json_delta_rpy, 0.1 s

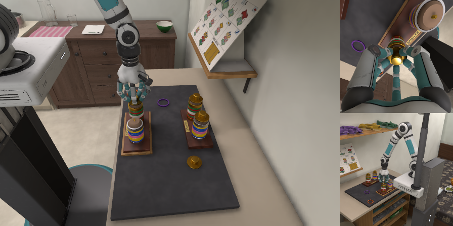R 414 56 984, 0 0 -100, -96 28 0, 35, tips 0 -26 147, 23 -8 147, 14 20 147, -15 20 146, -24 -8 146. Base. Camera 473 -573 1464, 10 73 -67, 99 -11 3

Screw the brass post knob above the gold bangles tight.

{"arm": {"position": {"x": -0.1, "y": -0.4, "z": 0.3}, "rotation": {"roll": 0.0, "pitch": 0.0, "yaw": 4.0}, "grip": 0.19, "thumb": {"thumb_x": 0.0, "thumb_y": 1.4, "thumb_z": -0.3}, "index": {"index_x": -0.3, "index_y": -0.3, "index_z": 1.1}, "middle": {"middle_x": -0.1, "middle_y": 0.6, "middle_z": 1.1}}}
